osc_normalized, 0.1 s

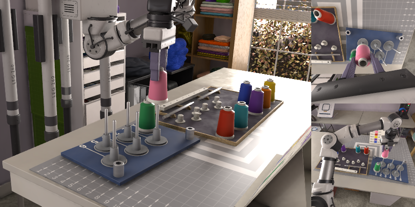R 712 -272 206, 0 -1 -100, 27 -96 1, 42. Base. Camera 1244 -1022 436, -55 77 -32, 81 59 4

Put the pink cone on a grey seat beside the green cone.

[0.002, 0.004, -0.039, 0.000, 0.000, 0.000, 0.42, 0.000, 0.000, 0.000]
